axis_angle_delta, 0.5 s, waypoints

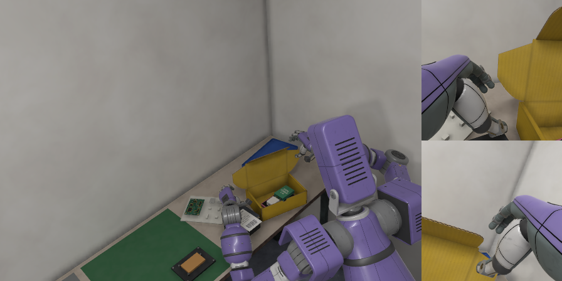R 597 -114 273, 65 15 -75, 76 -20 62, 61, tips 14 9 124, 21 85 126, 4 85 125, -13 85 122. L 609 181 122, 43 -59 -68, -90 -20 -40, 61, tips 15 -9 125, 21 -85 125, 4 -85 125, -12 -86 122. Base. Camera -607 688 1291, 79 -28 -55, -41 -90 -13

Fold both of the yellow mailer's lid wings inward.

right position: 2.8 -8.4 -4.5; rotation: 0.99 -0.04 -0.15 21.6; gripper: 6.2; thumb: 0.0 -0.1 0.0; index: 0.0 0.0 0.0; middle: 0.0 0.0 0.0; ring: 0.0 0.0 0.0
left position: 4.8 -1.2 1.6; rotation: -0.57 -0.15 0.81 20.2; gripper: 6.2; thumb: 0.0 0.0 0.0; index: 0.0 0.0 0.0; middle: 0.0 0.0 0.0; ring: 0.0 0.0 0.0
base: 0.0 0.0 0.0
